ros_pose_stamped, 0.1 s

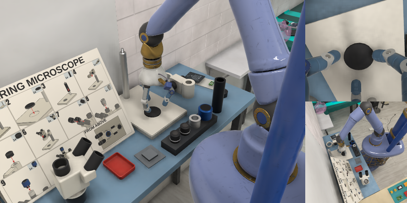R 462 96 61, -2 0 -100, 49 87 -1, 59, tips 0 -36 146, 32 18 147, -34 20 147. Base. Camera -267 510 678, 70 -40 -59, -50 -86 -2
pose: {position: {x: 0.4618, y: 0.0962, z: 0.0611}, orientation: {x: -0.255, y: -0.967, z: 0.003, w: 0.010}}
gripper: {position: 0.0591}
thumb: {thumb_x: 0.0000, thumb_y: -0.0362, thumb_z: 0.1464}
index: {index_x: 0.0322, index_y: 0.0185, index_z: 0.1467}
middle: {middle_x: -0.0340, middle_y: 0.0196, middle_z: 0.1466}
base: {forward: 0.0000, left: 0.0000, turn_left: 0.000}

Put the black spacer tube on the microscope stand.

pose: {position: {x: 0.4506, y: 0.0681, z: 0.0970}, orientation: {x: -0.283, y: -0.959, z: -0.004, w: -0.002}}
gripper: {position: 0.0528}
thumb: {thumb_x: 0.0000, thumb_y: -0.0327, thumb_z: 0.1459}
index: {index_x: 0.0273, index_y: 0.0155, index_z: 0.1457}
middle: {middle_x: -0.0290, middle_y: 0.0166, middle_z: 0.1453}
